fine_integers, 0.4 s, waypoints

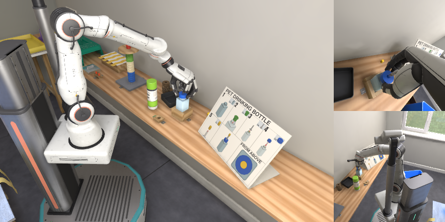R 533 243 151, 0 0 -100, 99 -13 0, 37, tips 21 37 176, 34 96 177, 9 94 177, -14 60 80, -31 59 72. Base. Camera 467 -821 838, -2 80 -60, 100 2 0
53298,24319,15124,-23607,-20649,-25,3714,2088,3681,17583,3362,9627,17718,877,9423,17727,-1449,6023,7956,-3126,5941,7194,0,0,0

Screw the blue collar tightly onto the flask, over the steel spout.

53294,24519,15124,-29106,-11869,-63,2271,2089,3883,17583,3364,9533,17722,878,9328,17733,-1482,6058,7936,-3065,5937,7174,34,-33,0
